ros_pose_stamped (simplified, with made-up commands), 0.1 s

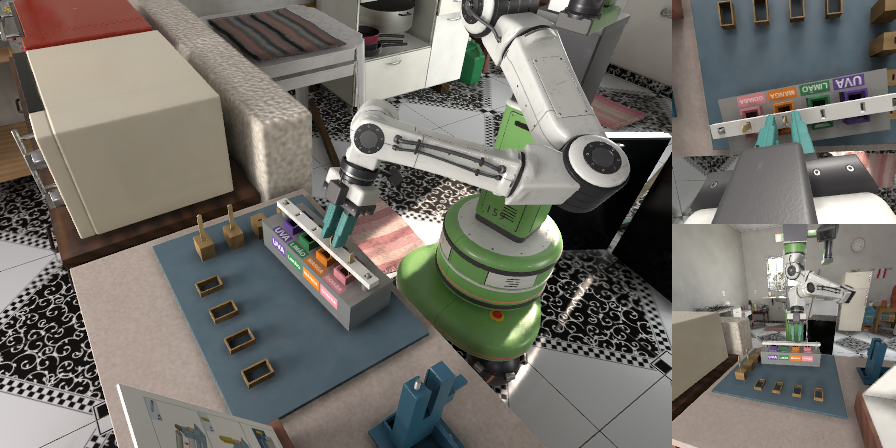R 734 4 134, 36 -3 -93, -7 -100 0, 22. Base. Camera 1174 464 724, -52 -54 -66, -74 68 3
pose: {position: {x: 0.7343, y: 0.0042, z: 0.1339}, orientation: {x: 0.982, y: -0.033, z: 0.186, w: 0.007}}
gripper: {position: 0.0222}
base: {forward: 0.0000, left: 0.0000, turn_left: 0.000}

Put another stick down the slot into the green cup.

pose: {position: {x: 0.7341, y: 0.0040, z: 0.1341}, orientation: {x: 0.982, y: -0.033, z: 0.186, w: 0.007}}
gripper: {position: 0.0236}
base: {forward: 0.0001, left: 0.0000, turn_left: 0.000}
